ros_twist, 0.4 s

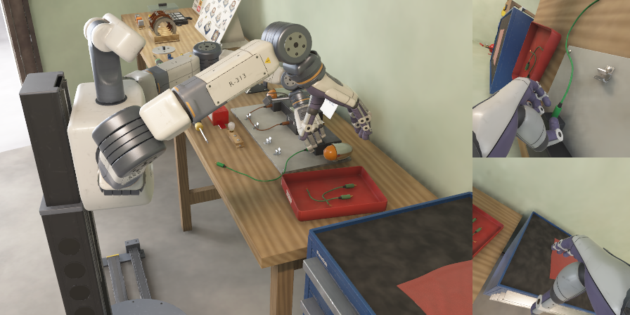R 503 -396 357, 0 0 -100, 100 0 0, 96, tips 15 -12 123, 21 106 124, 4 106 125, -13 107 122, -28 104 102. L 638 117 24, 36 -2 -93, 18 98 5, 12, tips 18 -28 106, 17 -66 108, 6 -44 74, -10 -40 64, -22 -39 59. Base. Camera 167 -1274 839, 14 85 -50, 99 -17 -2

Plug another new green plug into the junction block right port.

right_twist: {linear: {x: 0.000, y: 0.000, z: 0.000}, angular: {x: 0.00, y: 0.00, z: 0.00}}
right_gripper: {position: 0.096}
right_thumb: {thumb_x: 0.000, thumb_y: 0.000, thumb_z: 0.000}
right_index: {index_x: 0.000, index_y: 0.000, index_z: 0.000}
right_middle: {middle_x: 0.000, middle_y: 0.000, middle_z: 0.000}
right_ring: {ring_x: 0.000, ring_y: 0.000, ring_z: 0.000}
right_little: {little_x: 0.000, little_y: 0.000, little_z: 0.000}
left_twist: {linear: {x: -0.109, y: 0.003, z: 0.040}, angular: {x: 0.04, y: -0.04, z: 0.88}}
left_gripper: {position: 0.012}
left_thumb: {thumb_x: 0.000, thumb_y: 0.000, thumb_z: 0.000}
left_index: {index_x: 0.000, index_y: 0.000, index_z: 0.000}
left_middle: {middle_x: 0.000, middle_y: 0.000, middle_z: 0.000}
left_ring: {ring_x: 0.001, ring_y: 0.000, ring_z: 0.003}
left_little: {little_x: 0.000, little_y: 0.000, little_z: 0.000}
cmd_vel: {linear: {x: 0.000, y: 0.000}, angular: {z: 0.000}}
